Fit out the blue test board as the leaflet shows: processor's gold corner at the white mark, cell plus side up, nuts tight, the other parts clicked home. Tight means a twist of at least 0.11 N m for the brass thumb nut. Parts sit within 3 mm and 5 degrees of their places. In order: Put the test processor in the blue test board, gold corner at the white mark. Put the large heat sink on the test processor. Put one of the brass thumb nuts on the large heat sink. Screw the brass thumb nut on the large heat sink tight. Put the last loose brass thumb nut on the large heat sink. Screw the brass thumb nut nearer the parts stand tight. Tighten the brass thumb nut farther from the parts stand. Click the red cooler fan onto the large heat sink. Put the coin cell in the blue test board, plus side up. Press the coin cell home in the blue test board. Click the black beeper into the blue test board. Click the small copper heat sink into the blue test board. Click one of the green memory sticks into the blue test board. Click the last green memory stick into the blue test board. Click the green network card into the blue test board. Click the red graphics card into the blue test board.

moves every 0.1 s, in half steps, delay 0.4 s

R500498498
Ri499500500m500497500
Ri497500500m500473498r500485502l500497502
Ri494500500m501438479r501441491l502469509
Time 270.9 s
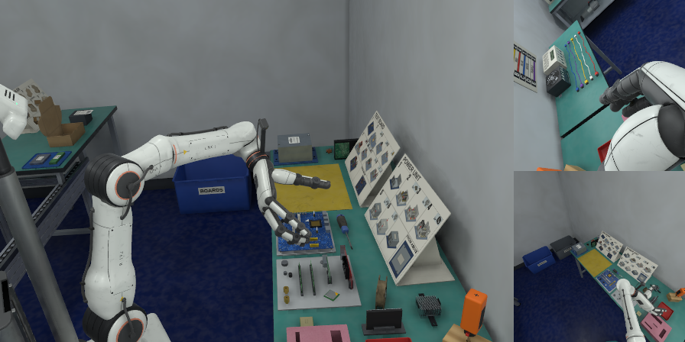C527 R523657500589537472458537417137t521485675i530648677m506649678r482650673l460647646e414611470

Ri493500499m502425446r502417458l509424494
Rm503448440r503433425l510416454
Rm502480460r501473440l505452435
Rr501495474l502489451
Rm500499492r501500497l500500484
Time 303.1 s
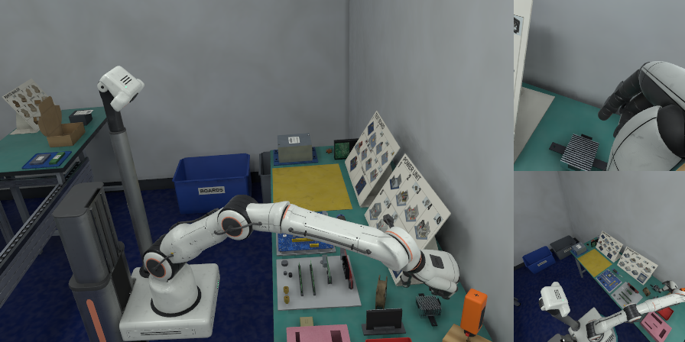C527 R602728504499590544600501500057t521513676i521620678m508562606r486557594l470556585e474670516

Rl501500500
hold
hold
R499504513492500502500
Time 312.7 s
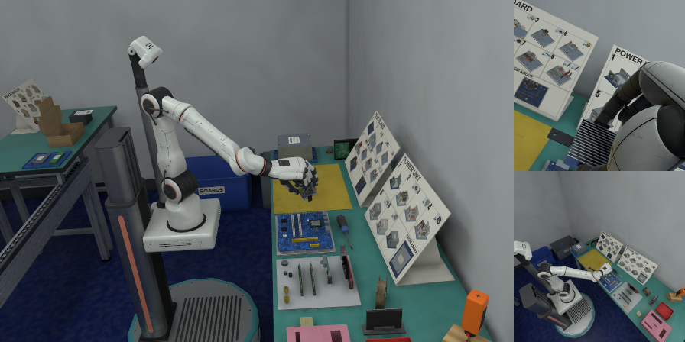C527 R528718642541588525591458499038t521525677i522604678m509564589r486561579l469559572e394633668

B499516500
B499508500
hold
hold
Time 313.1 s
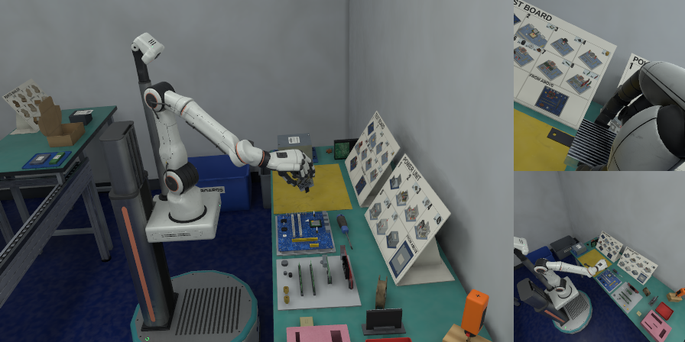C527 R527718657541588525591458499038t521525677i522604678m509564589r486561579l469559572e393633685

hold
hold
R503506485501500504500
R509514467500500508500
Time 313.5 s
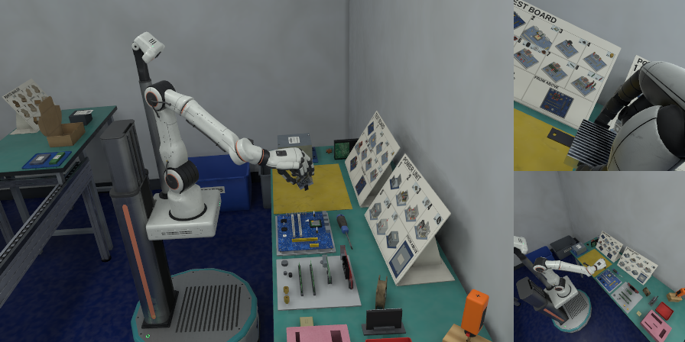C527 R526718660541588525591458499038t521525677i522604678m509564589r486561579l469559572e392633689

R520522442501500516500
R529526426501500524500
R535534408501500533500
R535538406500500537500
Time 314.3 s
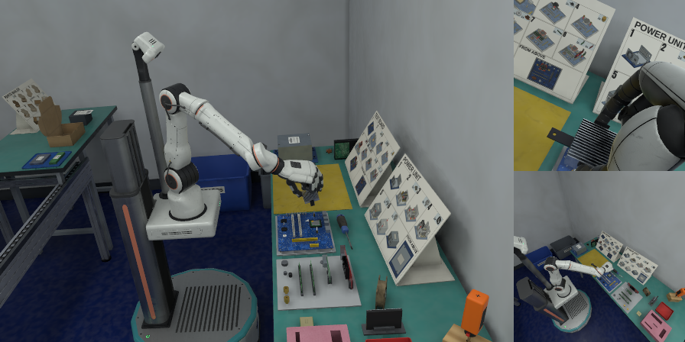C527 R532727640520594527598480499038t521525677i522604678m509564589r486561579l469559572e409634677

R500514502496500501500
R498502502
hold
hold
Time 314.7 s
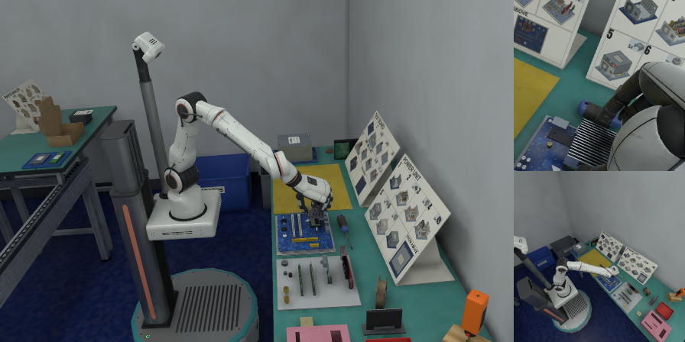C527 R536739629500596527600500499038t521525677i522604678m509564589r486561579l469559572e426639664

hold
hold
R498496502t504536491i504467491
R497496503
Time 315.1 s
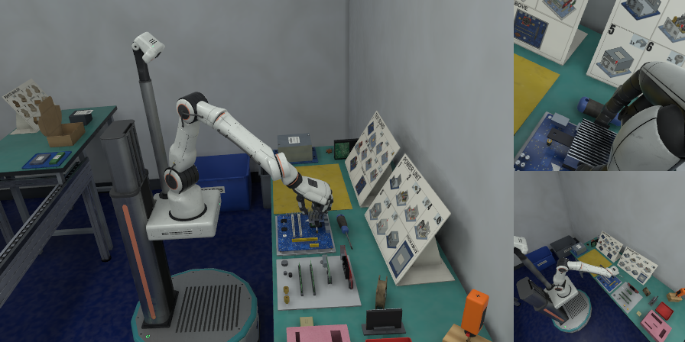C527 R536740629500597526600500499038t521525677i522604678m509564589r486561579l469559572e426640664

hold
hold
hold
R498498502
R498502502500500502500
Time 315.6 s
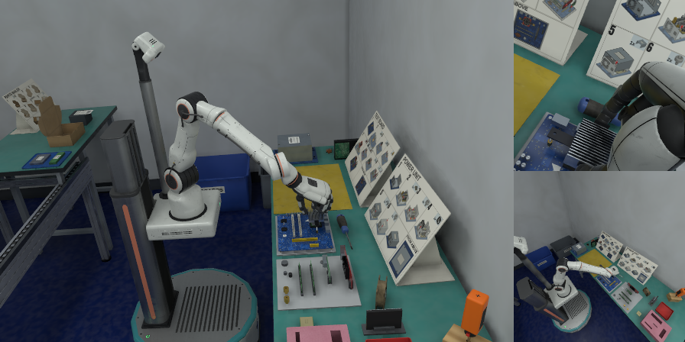C527 R536740629500597526600500499038t522525676i522605678m509564589r486561579l469559572e426639664

R499504504
R499504504498500502500
R497504505
R497506503
R498506500
R498506500
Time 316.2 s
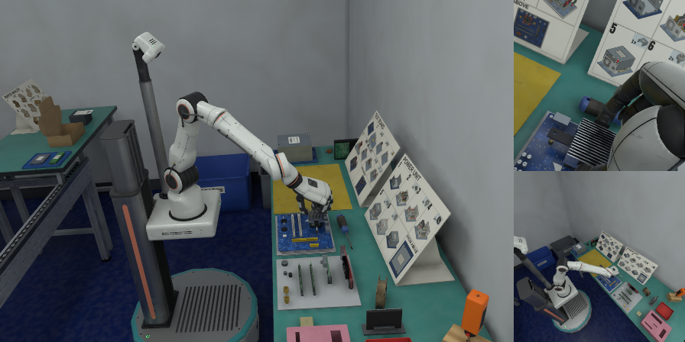C527 R536741629500597526600501499038t522525676i522605678m509564589r486561579l469559572e427640664

R498506500
R498506500
R498506500
R498508502
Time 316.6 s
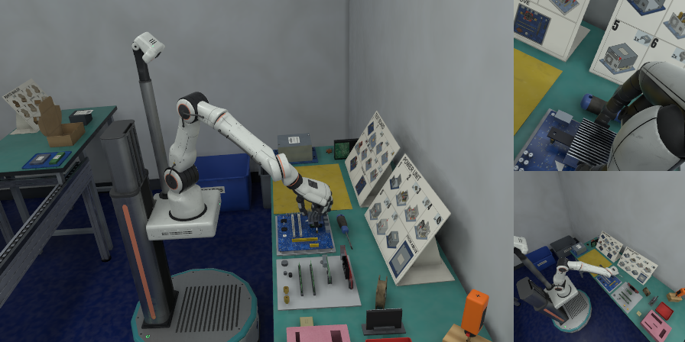C527 R536742630499597525600502499038t522525676i522605678m509564589r486561579l469559572e427640664

R498508502
R498506500
R498502500
hold
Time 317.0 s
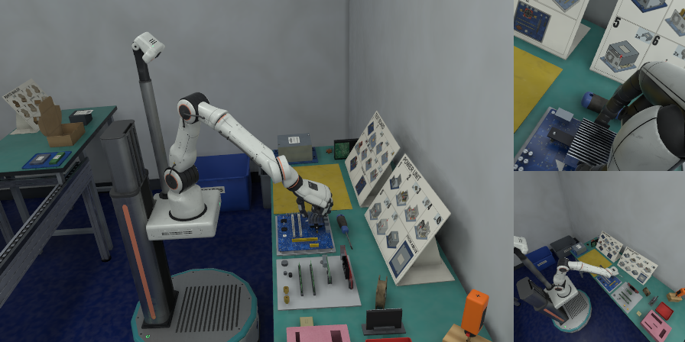C527 R536744630499597525600502499038t522525676i522605678m509564589r486561579l469559572e428640664

hold
R498498500
hold
hold
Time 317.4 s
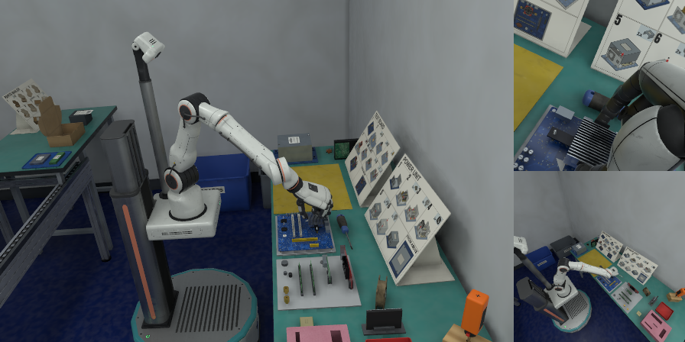C527 R536746630499597525600501499038t522525676i522605678m509564589r486561579l469559572e428640663

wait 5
Rt501525495i503476495
Rt500507499i500493499
Rt500499500i500501500
Rt500499500i500501500
Rt500499500i500501500
Rt500499500i500502500
Rt500495500i500506500m500499503r500499502l500499502
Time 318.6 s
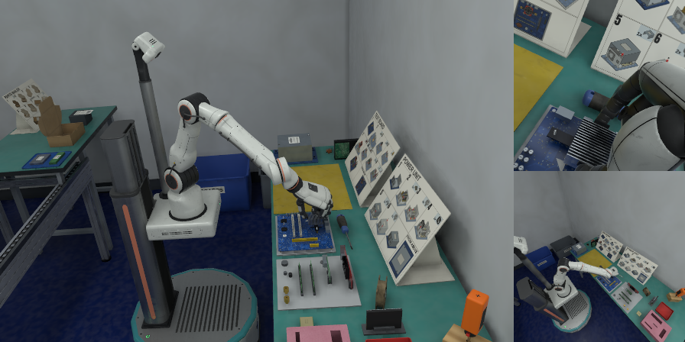C527 R536746630499597525600501499039t522525676i522605678m509564589r486561579l469559572e428640664

Rt500492500i500509500m500499508r500498506l500498505
Rt500495500i500507500m500500510r500495507l501497508
Ri500503500m500500509r500498508l501499505
Rt500501500m500499508r500500505l500500504
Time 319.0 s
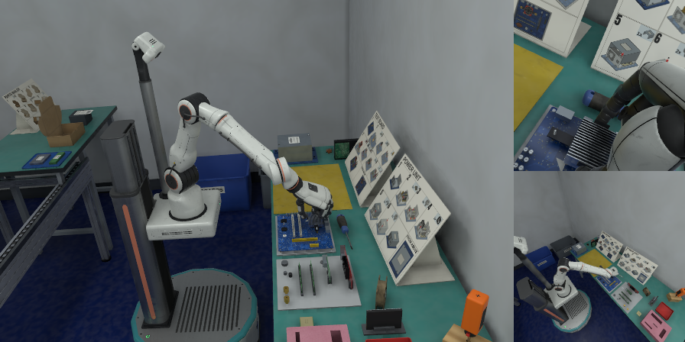C527 R536746630499597525600501499042t522522677i521608678m509564589r486561579l469559572e428640664

Rt499501500r500501505l500500502
R498496500m500500503r500500503l500500502
R499486496r500500503l501500502
R499474494r500499502l501500502
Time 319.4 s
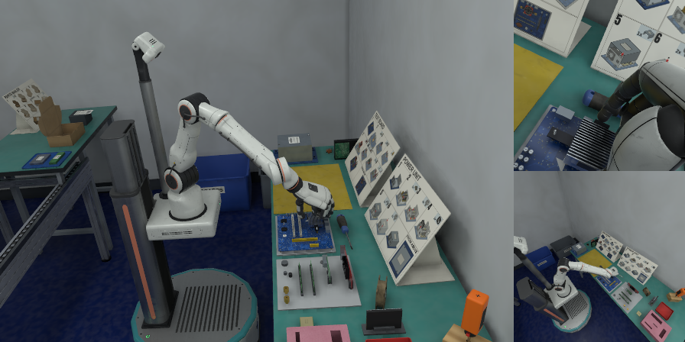C527 R536746630499597525600502499053t522516677i521616678m509563599r486557587l469556579e428640663

R498460490m500500501
R497454488l500499501
R500458490l500499501
R498470492l501499501
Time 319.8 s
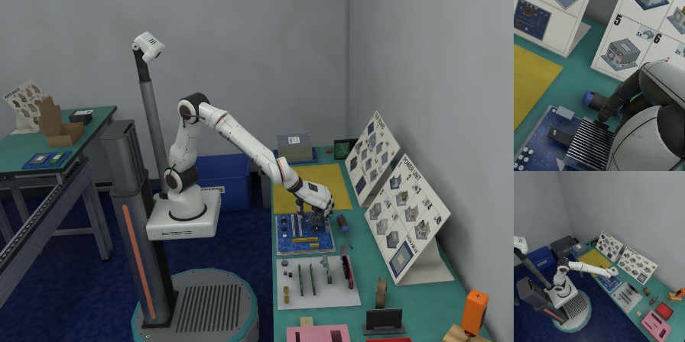C527 R536745629499597525600502499051t521517677i521616678m509562605r486558592l469557582e428640664

R499484496
hold
hold
hold
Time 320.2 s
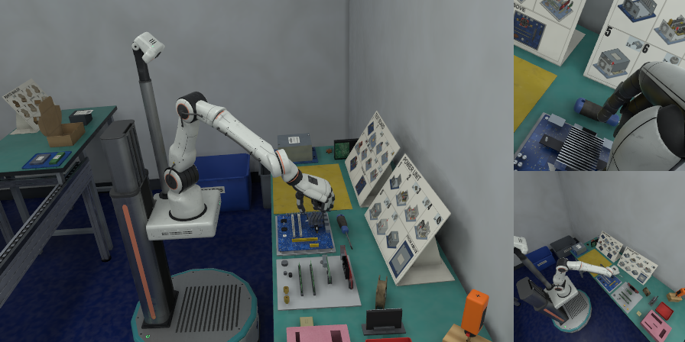C527 R536736627499597525600501499051t521517677i521616678m509562606r486557594l469556584e426639664

R490498484503502493500t500504500i500497500
R482496463503506487500t500509500i500491500
R468496435507510478500t500512500i500488500
R457494415512512469500t500511500i500488500
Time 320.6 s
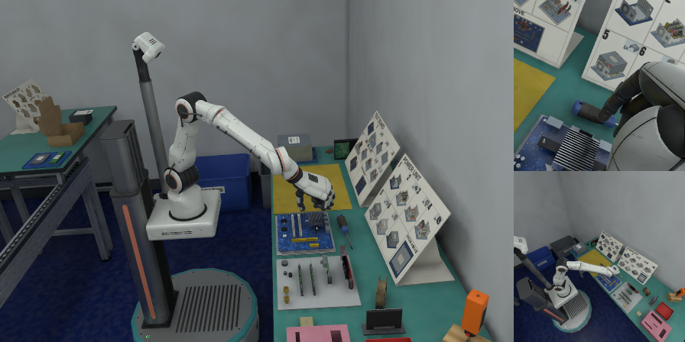C527 R536734627499597525600502499051t521517677i521616678m509562606r486557594l470555584e426639664

R450494402513516464500t500510500i500488500
R448492393515520464500t500509500i500488500
R450490390511520475500t500509500i500495500
R454490391507518486500t500503500i500496500
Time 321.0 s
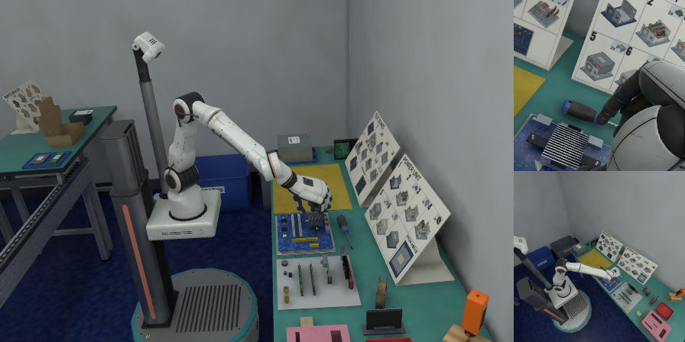C527 R533734619509596528600492495039t521525677i521607678m509562606r486557594l470555584e423639662

R456488391503518495500t500503500
R457490395500518502500t500504499i500493499m500500499r500501499l500500499
R457490395499518504500t500502500i500499500m499500500r500501500l500500501
R456492393497518507500l500500501
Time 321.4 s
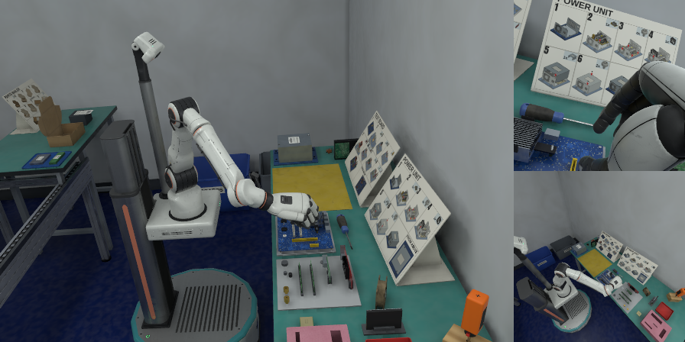C527 R524731596535588533593470481020t521537677i522594678m509562606r486557594l470555584e419641654

R459496394494520510500
R460500398491522516500i499501500
R466510409482520532500
R477520421476520548500
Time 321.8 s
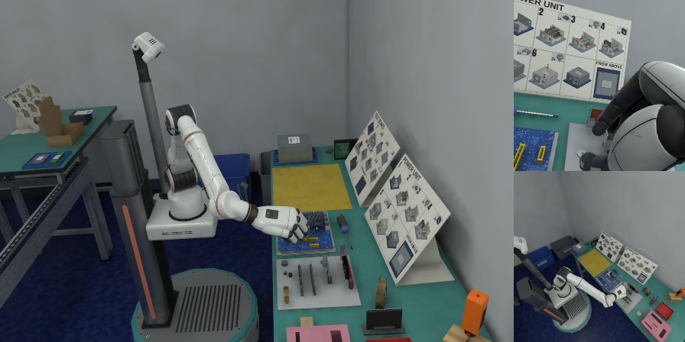C527 R515729572541586530589469468014t521541676i522590678m509562605r486557593l470555584e418645644

R488528445472518551500
R496534464473514545500
R501534485480508529500
R501530496487502515500
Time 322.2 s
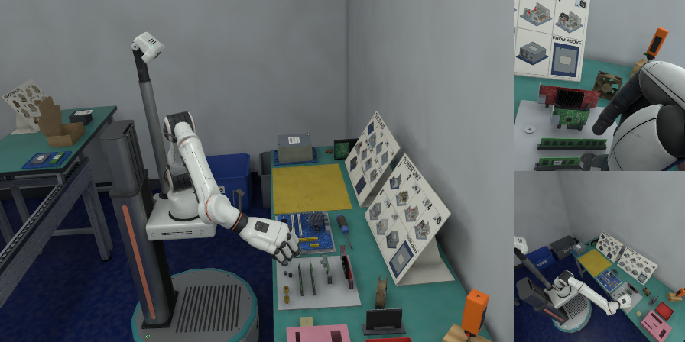C527 R505730549532593519588479457015t521541677i522591678m508562606r486558594l470555585e417648638

R500518502
R501506504497500503500
hold
hold
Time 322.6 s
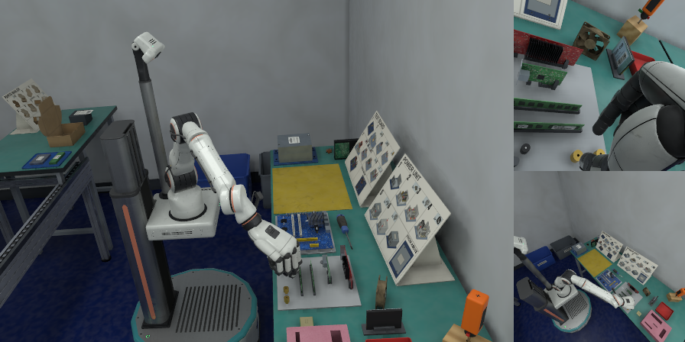C527 R502739539503600503586499449015t521541677i522592678m508562606r486558594l470555585e423650638

R498518500
R500538500498500498500
R500552500
R500546502
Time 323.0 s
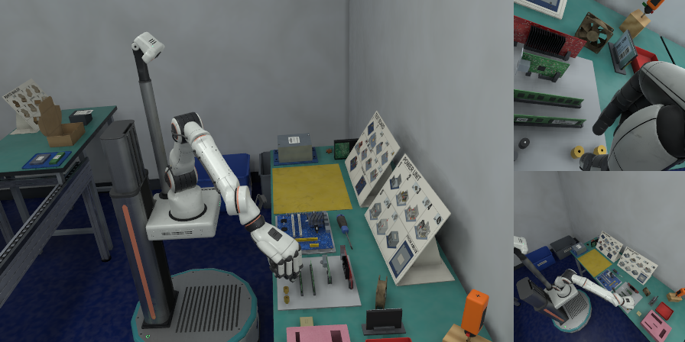C527 R502741539500600500586500449015t521541677i522592678m508562606r486558594l470555585e424650639

R498538502
R498526502
R498512502
hold
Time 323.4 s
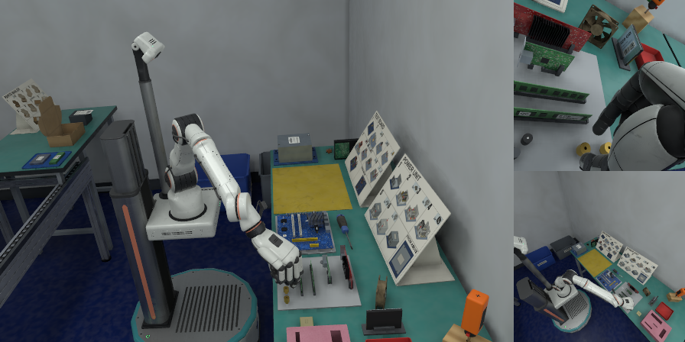C527 R502748539500600499586499449015t521541677i522592678m508562606r486558594l470555585e424651637

hold
hold
Rt500503500i500497500
Rt500505500i500495500
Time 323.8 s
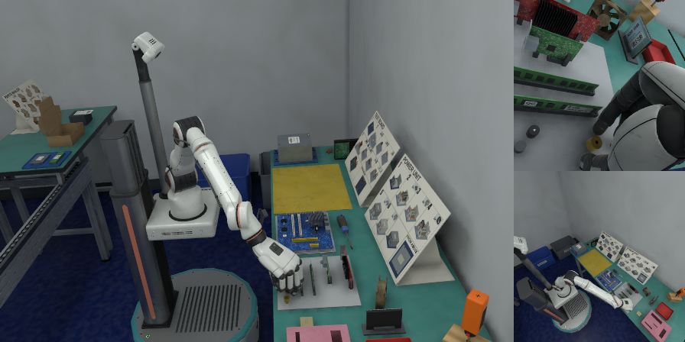C527 R502755539500600499586499449015t521541677i522592678m508562606r486558594l470555585e425652636

Rt500505500i500494500
Rt500505500i501494500
Rt500505500i501494500
Rt500505500i501494500
Rt500501500i500498500
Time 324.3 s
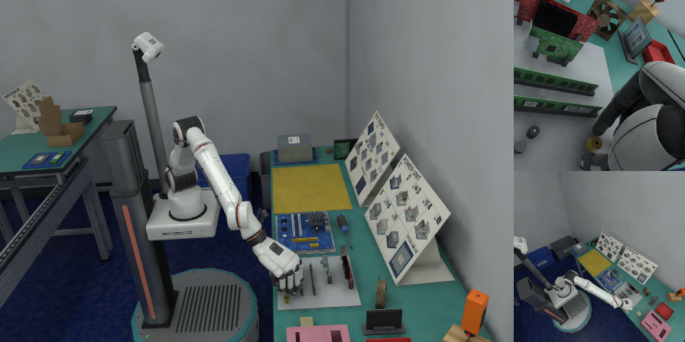C527 R502755539501600499586499449011t521543677i522589678m508562605r486558594l470555585e425652636

Rt500505498i500495498m500500499r500500499l500500499
Rt501510496i501490496m501499495r500500496l501500496
Rt501513496i502487496l501501496
Ri502488496m500500495r500500496l501501496
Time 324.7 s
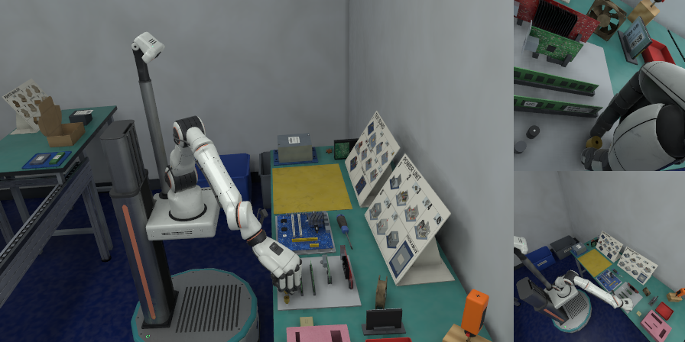C527 R502755539501600499586499449004t522548677i523583679m508562605r486558594l470555585e425652636

Rm500500495r500500496l501501496
Rr500500496
Rm500500496r500501496l500501497
Rm500500496r499501496l500501497
